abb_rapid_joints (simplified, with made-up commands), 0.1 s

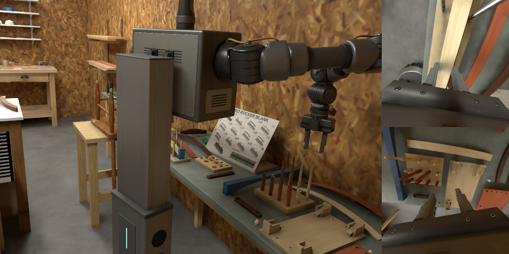R joints 102 46 -116 119 -71 -1 -26, 449 -314 282, 0 0 -100, 12 -99 0, 48. L joints 71 58 -114 58 -50 11 -7, 466 623 90, 1 0 -100, 97 -23 1, 31. Torso joints 894. Base. Camera -700 -843 667, 66 70 -27, 73 -68 5
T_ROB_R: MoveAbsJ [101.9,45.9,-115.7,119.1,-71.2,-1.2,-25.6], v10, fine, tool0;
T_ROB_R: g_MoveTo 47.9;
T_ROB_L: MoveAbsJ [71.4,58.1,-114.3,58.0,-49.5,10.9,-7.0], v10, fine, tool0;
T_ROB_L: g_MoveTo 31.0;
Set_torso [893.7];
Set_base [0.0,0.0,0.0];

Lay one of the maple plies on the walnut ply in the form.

T_ROB_L: MoveAbsJ [71.3,58.0,-114.3,57.9,-49.5,11.0,-7.0], v10, fine, tool0;
T_ROB_L: g_MoveTo 52.9;
